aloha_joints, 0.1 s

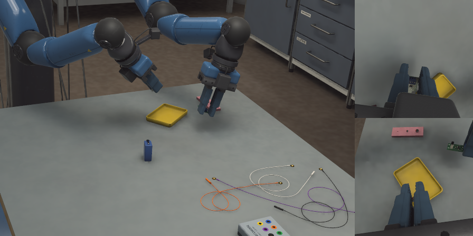R joints -20 33 86 40 -102 119, 562 106 108, -6 65 -76, 100 9 0, 9. L joints 4 48 58 17 -109 -20, 678 200 66, -4 -28 -96, -35 -89 27, 19. Torso joints 630. Camera 1808 -675 741, -74 51 -44, 54 84 6
[0.076, 0.836, 1.016, 0.294, -1.904, -0.353, 0.20, -0.344, 0.573, 1.494, 0.701, -1.787, 2.079, 0.09, 0.630]

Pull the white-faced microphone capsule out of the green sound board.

[0.086, 0.885, 0.910, 0.182, -1.842, -0.526, 0.12, -0.388, 0.593, 1.453, 0.649, -1.770, 2.081, 0.08, 0.630]
